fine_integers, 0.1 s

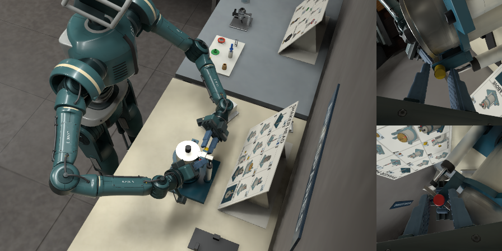R 499 -189 1033, 37 87 -33, -63 -2 -78, 28. L 500 -116 1033, 2 -100 0, 65 2 -76, 28. Base. Camera 722 -957 2294, -21 57 -79, 92 38 3
49922,-18922,103305,-16680,9222,1395,2844,49999,-11648,103316,6452,18168,-17936,2783,0,0,0

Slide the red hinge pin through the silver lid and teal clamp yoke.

49507,-20052,103805,-16680,9223,1394,2844,49966,-10530,103315,6448,18168,-17931,2783,2,-5,-1
